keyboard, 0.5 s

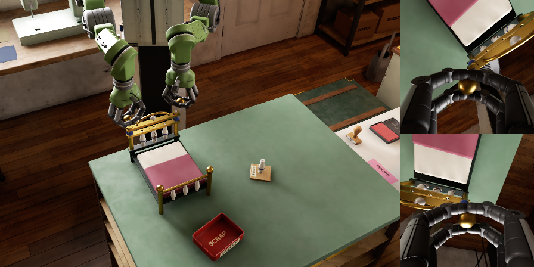R -202 921 1019, 0 100 0, -74 0 -67, 0, tips 19 -6 130, 18 7 129, -18 5 131, -18 -8 129. L -35 921 1114, 0 100 0, -98 0 22, 0, tips 18 6 130, 18 -5 130, -18 -6 130, -18 6 130. Base. Camera 1117, 2 69 73, 100 -3 0

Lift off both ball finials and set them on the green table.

R> d3 f2 s77 e26 thumb 0 3 -1 index 0 -5 -4 middle 0 -5 -3 ring 0 4 -4 L> d63 f5 w27 e59
